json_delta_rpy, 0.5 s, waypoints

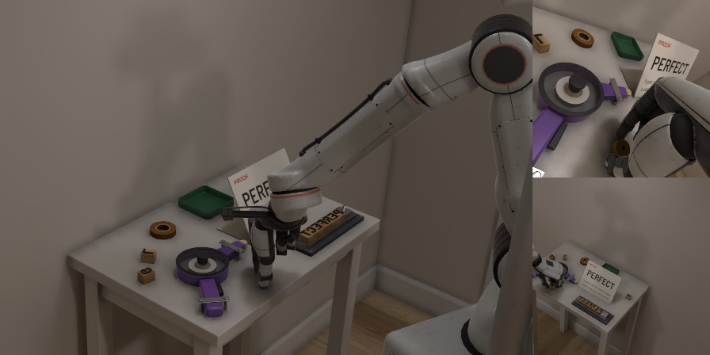R 465 271 23, -1 1 -100, 94 -35 -1, 12, tips 21 42 176, 22 90 177, 9 62 105, -14 57 93, -30 56 84. Camera -776 1040 993, 76 -47 -46, -50 -87 6

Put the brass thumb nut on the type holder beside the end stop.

{"arm": {"position": {"x": -0.1, "y": 0.4, "z": 0.3}, "rotation": {"roll": 0.0, "pitch": -0.1, "yaw": 0.0}, "grip": 0.00, "thumb": {"thumb_x": 0.1, "thumb_y": 8.9, "thumb_z": -1.5}, "index": {"index_x": 0.2, "index_y": -8.1, "index_z": -1.4}, "middle": {"middle_x": 0.2, "middle_y": -0.2, "middle_z": -9.3}, "ring": {"ring_x": -0.9, "ring_y": 0.0, "ring_z": -8.2}, "little": {"little_x": 0.5, "little_y": 2.0, "little_z": -6.9}}}
